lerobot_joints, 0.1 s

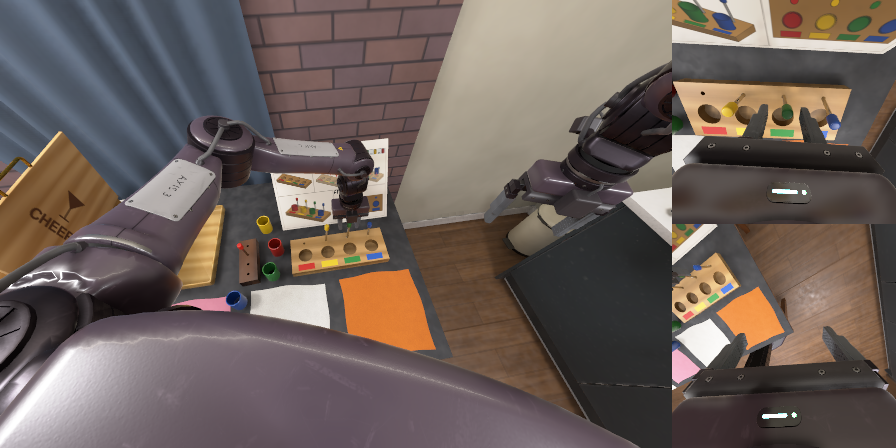R joints -28 135 37 115 -71 34 146, 438 -266 405, 0 0 -100, 0 -100 0, 110. L joints 83 13 -112 65 -66 3 -14, 542 80 109, -1 0 -100, 36 -93 -1, 45. Torso joints 855. Base. Camera 125 16 753, 53 14 -84, 25 -97 0
{"right_j1.pos": -28.5, "right_j2.pos": 135.1, "right_j3.pos": 37.3, "right_j4.pos": 114.7, "right_j5.pos": -71.2, "right_j6.pos": 34.2, "right_j7.pos": 146.1, "right_grip.pos": 100, "left_j1.pos": 82.9, "left_j2.pos": 12.8, "left_j3.pos": -112.1, "left_j4.pos": 65.4, "left_j5.pos": -65.9, "left_j6.pos": 3.3, "left_j7.pos": -14.2, "left_grip.pos": 41, "t1.pos": 854.8, "forward.pos": 0.0, "left.pos": 0.0, "turn_left.pos": 0.0}

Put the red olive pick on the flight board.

{"right_j1.pos": -28.5, "right_j2.pos": 135.1, "right_j3.pos": 37.3, "right_j4.pos": 114.8, "right_j5.pos": -71.2, "right_j6.pos": 34.2, "right_j7.pos": 146.2, "right_grip.pos": 100, "left_j1.pos": 85.3, "left_j2.pos": 14.9, "left_j3.pos": -110.7, "left_j4.pos": 69.6, "left_j5.pos": -67.6, "left_j6.pos": 3.0, "left_j7.pos": -13.2, "left_grip.pos": 41, "t1.pos": 854.8, "forward.pos": 0.0, "left.pos": 0.0, "turn_left.pos": 0.0}
